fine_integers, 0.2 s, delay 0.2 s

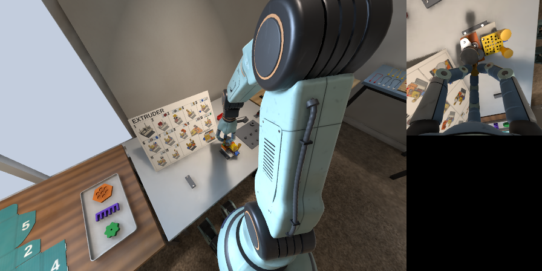R 320 -182 898, 0 -1 -100, -63 78 0, 11, tips 0 -13 147, 13 7 146, -11 7 146. Base. Head -36 51. Camera 37 165 1463, 51 -37 -78, -59 -81 0
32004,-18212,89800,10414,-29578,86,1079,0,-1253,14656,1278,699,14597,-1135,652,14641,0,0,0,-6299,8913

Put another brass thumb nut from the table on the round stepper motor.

32005,-18210,89804,4943,-31007,180,0,0,-511,14315,427,347,14147,-393,-8,14195,2,-1,0,-6278,8915
